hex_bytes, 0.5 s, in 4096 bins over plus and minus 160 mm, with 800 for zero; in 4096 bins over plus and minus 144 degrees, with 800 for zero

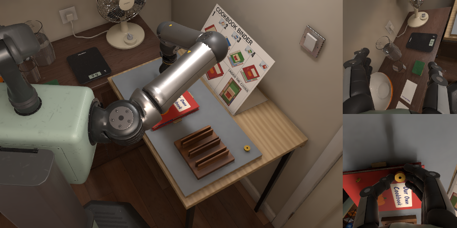R -8 1128 990, 0 100 1, 89 -1 45, 23, tips 0 -21 145, 23 18 147, 0 20 147, -23 19 146. L -629 909 1009, 24 59 77, 72 43 -55, 126, tips 0 76 145, 23 -74 147, 0 -74 147, -23 -74 147. Base. Camera 1195, 0 81 59, 100 0 0

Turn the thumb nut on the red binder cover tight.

8008018048007FCB0FF948008897D78007B07ED80079F7EA8007AC7EF800800800800800800000800800800800800800800800800800800800800800800
